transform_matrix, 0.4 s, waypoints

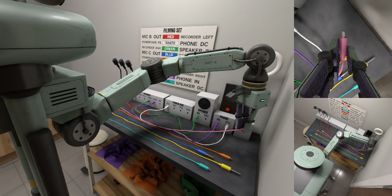R 629 -416 975, 7 -7 -99, -67 -74 1, 11. Base. Camera 59 -414 1252, 73 58 -37, 63 -78 3
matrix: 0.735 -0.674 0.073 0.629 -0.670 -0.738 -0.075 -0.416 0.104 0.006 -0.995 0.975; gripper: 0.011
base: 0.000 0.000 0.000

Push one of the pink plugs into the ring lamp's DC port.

matrix: 0.950 -0.297 0.095 0.652 -0.295 -0.955 -0.036 -0.417 0.101 0.006 -0.995 0.942; gripper: 0.000
